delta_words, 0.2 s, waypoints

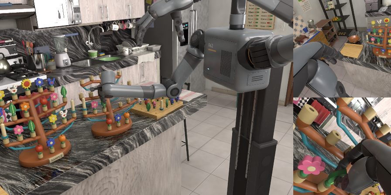R -262 539 1441, 0 97 26, -40 -24 89, 0, tips 17 34 124, 25 59 125, 6 44 68, -13 41 60. L 35 102 754, -10 94 33, 99 7 11, 96, tips 17 13 122, 29 -106 123, 6 -107 125, -18 -107 121. Base. Camera 743, -1 35 94, 100 3 0

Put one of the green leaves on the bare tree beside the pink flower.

R right 1 down 1 near 1 open 2t500499500i500502500m500500500r500500500 L right 0 B500500500
